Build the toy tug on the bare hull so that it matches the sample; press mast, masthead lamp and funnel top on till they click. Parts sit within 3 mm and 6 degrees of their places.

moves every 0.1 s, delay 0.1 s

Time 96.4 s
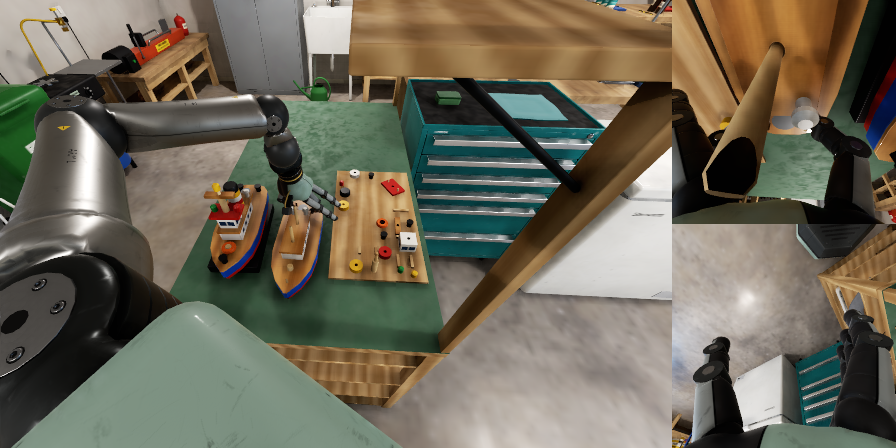C548 R627583243500600500416500554126t500425645i523574647m500574647r477574647e609495170 L473636385508598520402504521041t500534645i523398630m500475646r477398629e405550337 E533548

L500477499t500494500
L500483498t500494500
L500490499r500497497
L500495500
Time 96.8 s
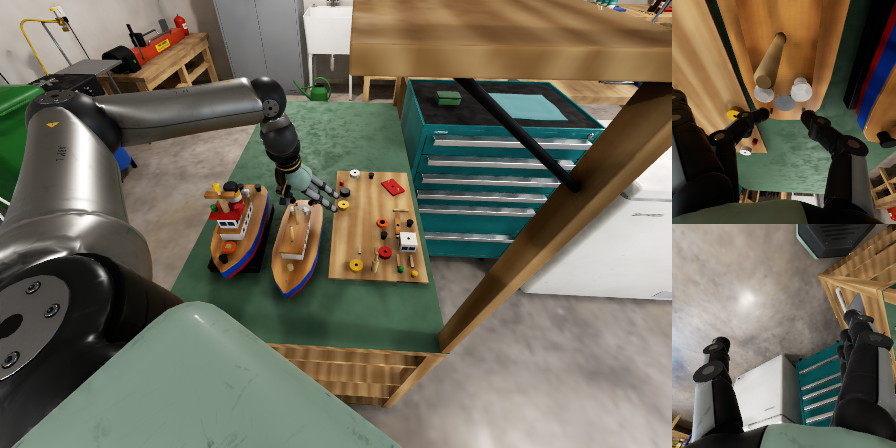C548 R627583243500600500416500554126t500425645i523574647m500574647r477574647e609495171 L473628385508598520402504522036t500529645i523398630m500475646r477401632e404548337 E533548

Lr500496496
Lr500496496
hold
Lm500499500
Lt500507502m500493502
Lt500522505m500477504
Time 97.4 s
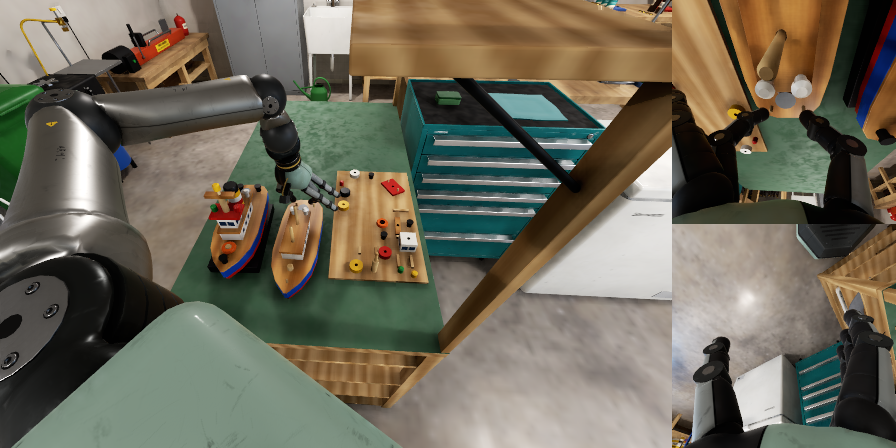C548 R627583243500600500416500554126t500425645i523574647m500574647r477574647e609495170 L473628385508598520402504521037t500528645i523398630m500473647r477400632e405548337 E533548

Lt500538502m500462502
Lt500538499m500460498
Lt500531496m500472496
Lt500519496
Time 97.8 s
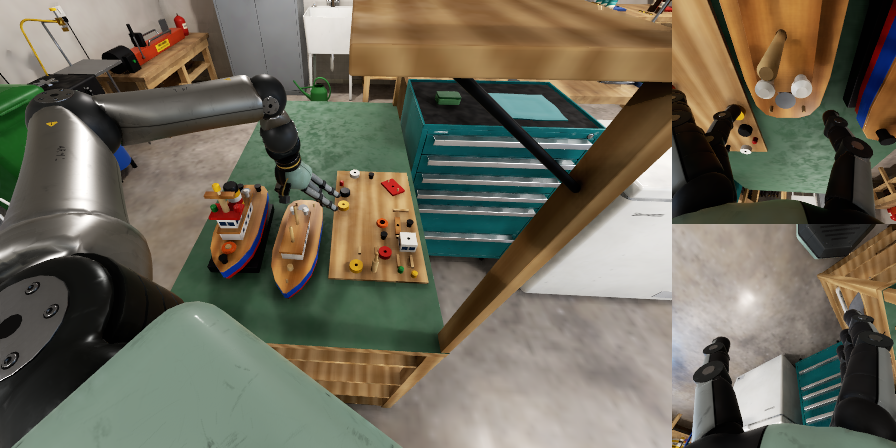C548 R627583243500600500416500554126t500425645i523574647m500574647r477574647e609495170 L473628385508598520402504521110t500562648i523398630m500435649r477400632e405548337 E533548

Lt500510497
hold
L500498499t500500499m500501500r500497497
L502494499500502500500t500496500m500505500
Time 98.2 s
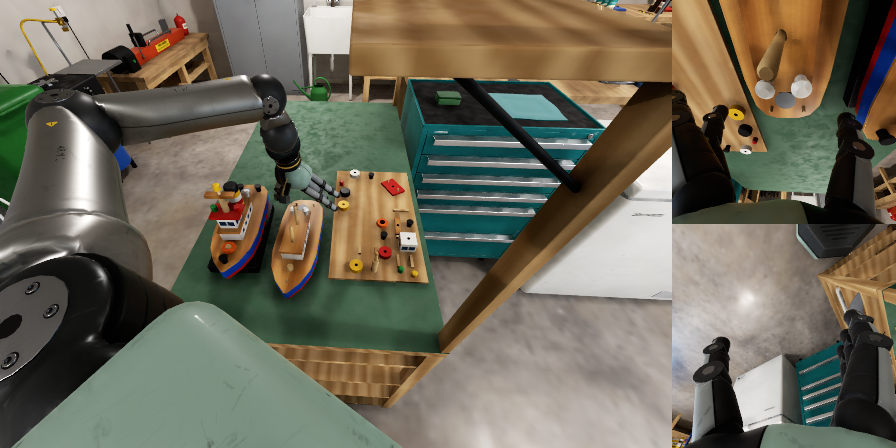C548 R627583243500600500416500554126t500425645i523574647m500574647r477574647e609495170 L473628385508598520402504521126t500575645i523398630m500427647r477400632e405548337 E533548

L506490499499506500500t500492500m500508500
L510491498499511500500t500490500m500510500e508492504
L514493498499514500500t500490499m500510499e509493505
L516495498498516500500t500492499m500510499e513496507
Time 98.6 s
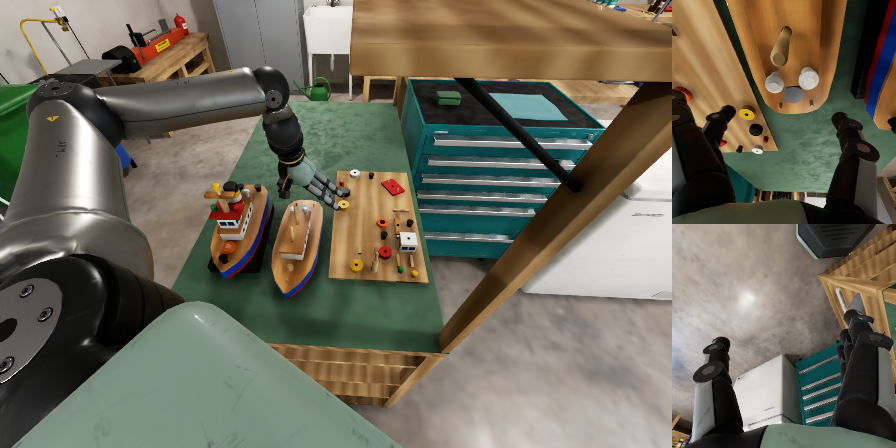C548 R627583243500600500416500554126t500425645i523574647m500574647r477574647e609495170 L476625385511598518406504533112t500566646i523398630m500437647r477401632e406546338 E533548

L518497499498517501500t500493499m500510499e517494509
L518499499498517501500t500494500m500511500e516491508
L518500499498517500500t500493500m500511500e517487507
L517500498499517500500t500493500m500512496e519488507
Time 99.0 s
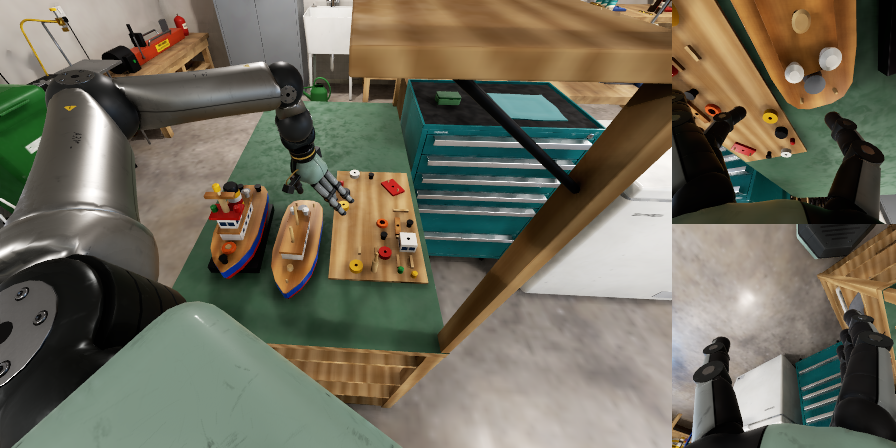C548 R627583243500600500416500554126t500425645i523574647m500574647r477574647e609495170 L484624384513598511417505556091t500558645i523398630m500450646r477401632e412543341 E533548

L517500498499517501500t500492500m500512491
L517502498499517501500t500491500m500511487
L517503499499518501500t500491498m500509488
L517503499499517501500t500491494m500503493
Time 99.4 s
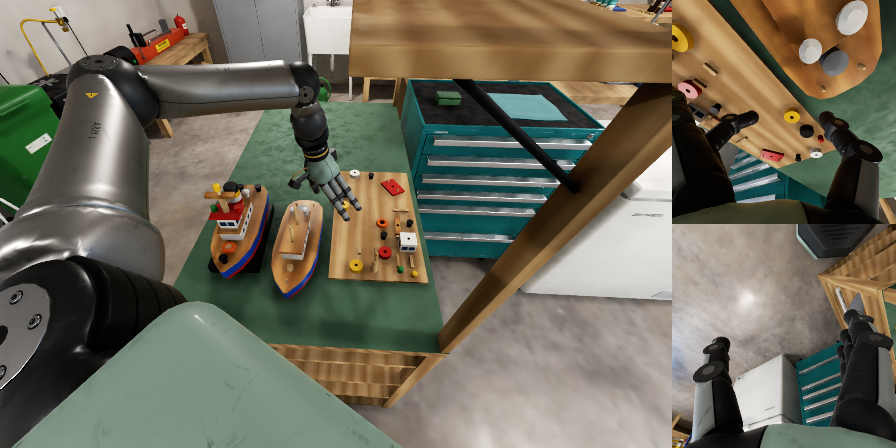C548 R627583243500600500416500554126t500425645i523574647m500574647r477574647e609495170 L493625384514599505437505578064t500548645i523398630m500467634r477401632e422539344 E533548

L518503498499517501500t500491492m500502497
L517503498499517502500t500491489m500501499
L517503498499517502500t500492489
L518504499499517501500t500497494
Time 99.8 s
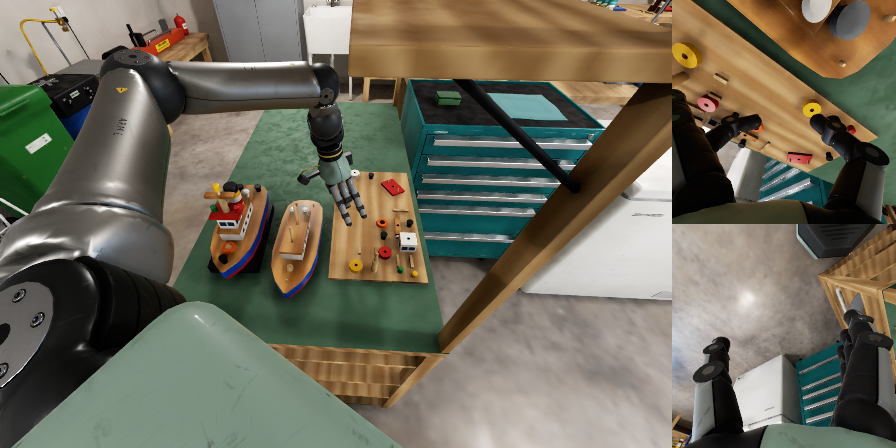C548 R627583242500600500416500554126t500425645i523574647m500574647r477574647e609495170 L500627384512599500457505590051t500537636i523398630m500469631r477401632e429539347 E533548

L518504499499517501500t500498496
L517504498500517502500t500498498e529496504
L518505498500518502500t500500502m500503499r500497497e530495503
L518505498500517501500t500498502i500503503m500506498r500499499
